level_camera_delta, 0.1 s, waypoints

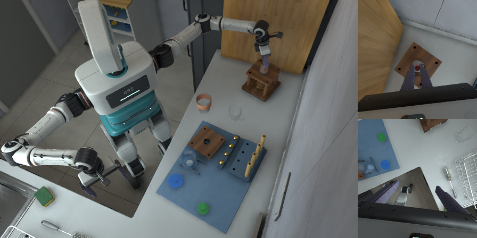R -391 1103 404, 0 100 0, -84 0 -55, 128. L 371 1225 1126, 24 97 1, 4 0 -100, 17. Base. Camera 2198, -8 84 54, 100 10 0

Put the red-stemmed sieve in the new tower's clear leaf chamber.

R500500500 L501502500500500500510 B500500500
